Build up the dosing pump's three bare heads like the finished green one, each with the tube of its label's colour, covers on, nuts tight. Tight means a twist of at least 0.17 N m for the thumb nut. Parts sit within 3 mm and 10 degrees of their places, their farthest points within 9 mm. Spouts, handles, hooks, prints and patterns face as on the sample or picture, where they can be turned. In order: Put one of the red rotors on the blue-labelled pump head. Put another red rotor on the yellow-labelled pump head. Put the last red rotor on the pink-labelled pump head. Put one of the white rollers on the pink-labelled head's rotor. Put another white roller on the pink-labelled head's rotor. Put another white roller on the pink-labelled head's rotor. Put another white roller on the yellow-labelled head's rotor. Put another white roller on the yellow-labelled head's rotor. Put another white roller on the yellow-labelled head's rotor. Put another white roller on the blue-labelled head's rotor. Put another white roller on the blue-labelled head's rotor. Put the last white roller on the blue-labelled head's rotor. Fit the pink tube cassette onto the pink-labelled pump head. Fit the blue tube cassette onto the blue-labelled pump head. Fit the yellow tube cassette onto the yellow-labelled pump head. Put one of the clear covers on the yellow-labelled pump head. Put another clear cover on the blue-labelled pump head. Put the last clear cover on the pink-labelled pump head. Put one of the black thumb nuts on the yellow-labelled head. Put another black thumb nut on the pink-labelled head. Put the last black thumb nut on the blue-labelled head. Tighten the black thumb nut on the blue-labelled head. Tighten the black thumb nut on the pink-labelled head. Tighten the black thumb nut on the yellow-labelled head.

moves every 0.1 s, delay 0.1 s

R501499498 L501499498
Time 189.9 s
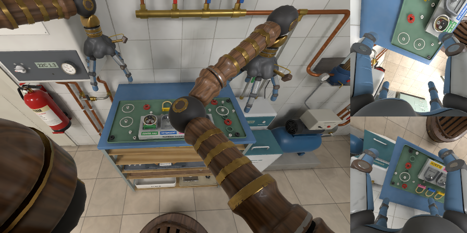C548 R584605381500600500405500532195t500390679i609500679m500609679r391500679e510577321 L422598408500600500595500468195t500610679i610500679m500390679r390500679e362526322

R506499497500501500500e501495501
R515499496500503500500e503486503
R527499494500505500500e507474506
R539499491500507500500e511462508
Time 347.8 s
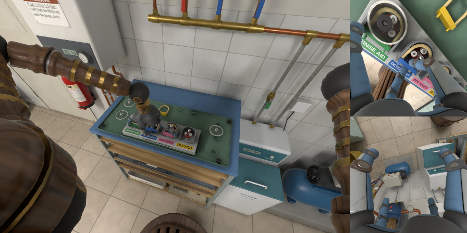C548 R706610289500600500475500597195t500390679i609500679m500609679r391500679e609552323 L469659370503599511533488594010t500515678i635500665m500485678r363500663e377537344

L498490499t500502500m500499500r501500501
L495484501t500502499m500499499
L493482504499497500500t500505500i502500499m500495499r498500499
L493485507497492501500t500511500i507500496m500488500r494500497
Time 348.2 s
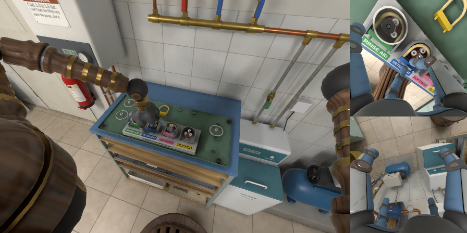C548 R706610289500600500475500597195t500390679i609500679m500609679r391500679e609552323 L467654371503599511532488594013t500517678i633500666m500484678r364500664e376535342

L501491513493483501500t500516501i508500495m500483501r493500496
L509497517489475501500i508500495r494500496
L511500516490476501500r496500497
L509500512493482501500i504500497
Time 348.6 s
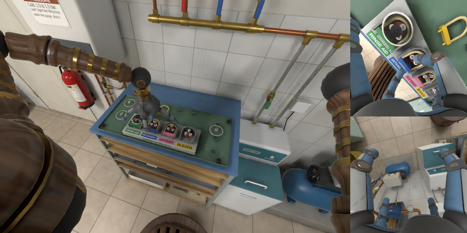C548 R706610289500600500475500597195t500390679i609500679m500609679r391500679e609552323 L469651377500600500505500600045t500533679i643500660m500468678r357500660e379534345

L504501505496491500500t500501500m500498500
L500502500
L498505498
L499507498
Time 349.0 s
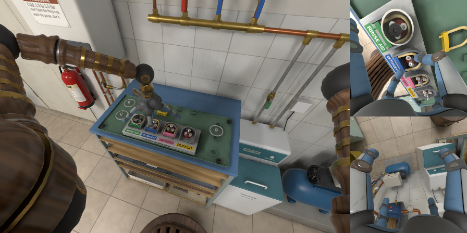C548 R706610289500600500475500597195t500390679i609500679m500609679r391500679e609552323 L470652379500600495493505600049t500534679i645500658m500466679r354500658e382536348

L500508499
L500509499
L500511499498500500500
L500511499497500500500
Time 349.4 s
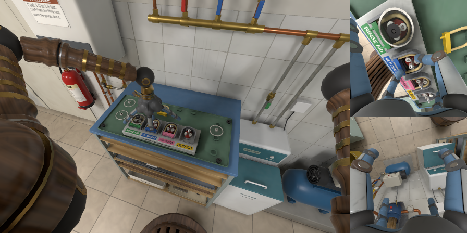C548 R706610289500600500475500597195t500390679i609500679m500609679r391500679e609552323 L470655379500600495493505600049t500534678i645500658m500466678r354500658e382538348

L500513498496500500500
L499514498496500500500t500498500i498500502m500505499r502500502
L499514497t500495499i493500506m500512496r506500505
L499512496t500491497m500519492r507500506
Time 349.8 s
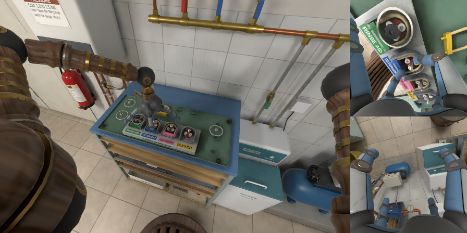C548 R706611289500600500475500597195t500390679i609500679m500609679r391500679e609552324 L470657380500600492492508599043t500529676i645500659m500467677r355500658e383540350

L498504500501500500500t500492496i492500506m500515494r508500506
L499495500504500500500t500495498i492500506m500507498r508500506
L499491498t500513506i508500493m500484508r493500494
L500495497502500500500t500514506i510500492
